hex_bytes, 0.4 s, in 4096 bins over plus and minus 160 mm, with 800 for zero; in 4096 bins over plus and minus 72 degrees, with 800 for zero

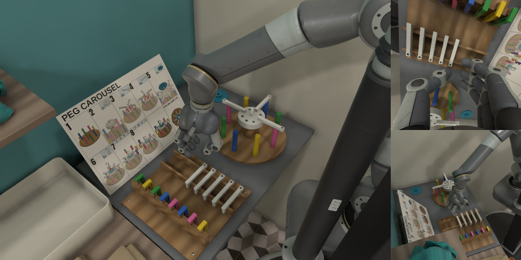R -19 711 627, -8 100 5, -89 -9 44, 18, tips 0 -22 176, 30 19 178, 0 19 178, -30 20 178. Base. Camera 847, -3 71 70, 100 4 0

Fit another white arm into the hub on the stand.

8777C0A7D7EB7E2961E2A800800800800800800800800800800800800800800800
